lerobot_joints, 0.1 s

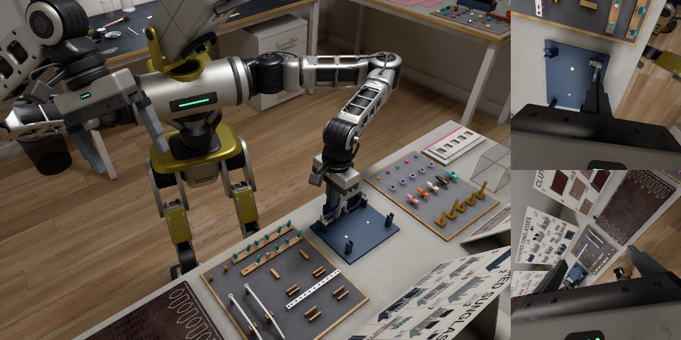R joints 123 40 -72 94 -75 104 -94, 431 -152 433, 40 19 -90, -36 -87 -34, 110. L joints 93 70 -96 124 89 -87 -19, 355 271 94, 0 0 -100, -96 -27 0, 1. Torso joints 340. Base. Camera 935 -95 799, -72 21 -66, 32 94 -5
{"right_j1.pos": 123.1, "right_j2.pos": 40.4, "right_j3.pos": -72.2, "right_j4.pos": 94.1, "right_j5.pos": -74.8, "right_j6.pos": 103.8, "right_j7.pos": -93.5, "right_grip.pos": 100, "left_j1.pos": 92.8, "left_j2.pos": 69.6, "left_j3.pos": -95.6, "left_j4.pos": 124.4, "left_j5.pos": 89.2, "left_j6.pos": -87.0, "left_j7.pos": -19.3, "left_grip.pos": 1, "t1.pos": 339.8, "forward.pos": 0.0, "left.pos": 0.0, "turn_left.pos": 0.0}

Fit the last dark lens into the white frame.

{"right_j1.pos": 123.1, "right_j2.pos": 40.4, "right_j3.pos": -72.2, "right_j4.pos": 94.2, "right_j5.pos": -74.8, "right_j6.pos": 103.8, "right_j7.pos": -93.5, "right_grip.pos": 100, "left_j1.pos": 92.1, "left_j2.pos": 69.6, "left_j3.pos": -95.9, "left_j4.pos": 124.1, "left_j5.pos": 88.3, "left_j6.pos": -86.2, "left_j7.pos": -19.4, "left_grip.pos": 0, "t1.pos": 339.8, "forward.pos": -0.1, "left.pos": 0.0, "turn_left.pos": 0.0}
